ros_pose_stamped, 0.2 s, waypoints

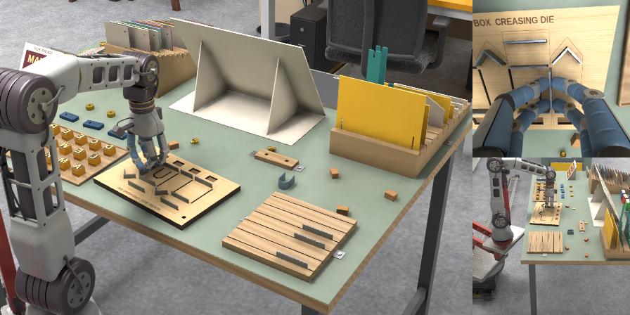R 619 198 876, 0 -3 -100, -32 95 -3, 2, tips 18 -10 146, 18 8 146, -18 9 146, -18 -9 146. Base. Camera 124 -1143 1758, 41 74 -53, 87 -50 -3
pose: {position: {x: 0.6189, y: 0.1981, z: 0.8757}, orientation: {x: 0.164, y: -0.986, z: 0.016, w: 0.004}}
gripper: {position: 0.0017}
thumb: {thumb_x: 0.0184, thumb_y: -0.0100, thumb_z: 0.1457}
index: {index_x: 0.0184, index_y: 0.0077, index_z: 0.1461}
middle: {middle_x: -0.0184, middle_y: 0.0085, middle_z: 0.1461}
ring: {ring_x: -0.0184, ring_y: -0.0094, ring_z: 0.1460}
base: {forward: 0.0000, left: 0.0000, turn_left: 0.000}

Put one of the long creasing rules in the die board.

pose: {position: {x: 0.6214, y: 0.1931, z: 0.8888}, orientation: {x: 0.157, y: -0.987, z: 0.016, w: 0.004}}
gripper: {position: 0.0073}
thumb: {thumb_x: 0.0184, thumb_y: -0.0126, thumb_z: 0.1462}
index: {index_x: 0.0184, index_y: 0.0104, index_z: 0.1464}
middle: {middle_x: -0.0184, middle_y: 0.0116, middle_z: 0.1461}
ring: {ring_x: -0.0184, ring_y: -0.0121, ring_z: 0.1464}
base: {forward: -0.0001, left: 0.0001, turn_left: 0.000}
